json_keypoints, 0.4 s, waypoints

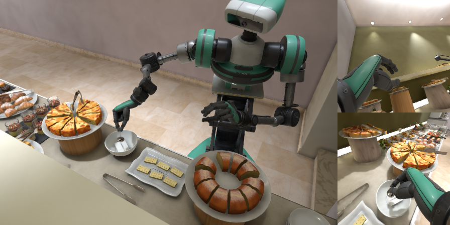R 521 -506 145, 53 3 -84, 5 -100 0, 0, tips 15 43 124, 17 51 125, 7 45 63, -10 43 56, -22 42 51. L 526 -145 281, 54 -83 -14, -21 2 -98, 21, tips 15 -29 125, 24 -64 126, 7 -65 125, -10 -40 66, -21 -39 59. Camera 1218 -126 809, -78 -18 -60, -23 97 0
{"right": {"points": [456.9, -509.1, 246.5, 520.6, -495.7, 145.2, 521.6, -515.7, 145.1], "thumb": [15.2, 42.7, 123.8], "index": [17.2, 51.2, 125.1], "middle": [6.7, 45.0, 62.9], "ring": [-10.4, 43.1, 55.5], "little": [-22.1, 42.1, 50.6]}, "left": {"points": [460.3, -46.0, 297.7, 521.4, -144.9, 261.4, 529.9, -145.8, 301.2], "thumb": [15.2, -28.7, 124.5], "index": [23.9, -64.3, 125.7], "middle": [6.9, -64.7, 124.8], "ring": [-9.8, -40.1, 65.9], "little": [-21.0, -39.4, 59.4]}}

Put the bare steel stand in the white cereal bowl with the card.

{"right": {"points": [455.0, -519.2, 192.6, 518.9, -506.3, 91.3, 519.8, -526.2, 91.3], "thumb": [17.3, 50.0, 121.6], "index": [18.0, 44.9, 122.9], "middle": [6.7, 45.1, 62.9], "ring": [-10.2, 42.6, 55.7], "little": [-21.5, 41.1, 51.2]}, "left": {"points": [460.3, -45.8, 297.8, 521.3, -144.6, 261.2, 530.0, -145.5, 301.8], "thumb": [15.2, -28.5, 124.5], "index": [23.2, -64.6, 125.7], "middle": [6.9, -64.5, 124.8], "ring": [-9.9, -40.1, 65.7], "little": [-21.6, -39.4, 59.5]}}
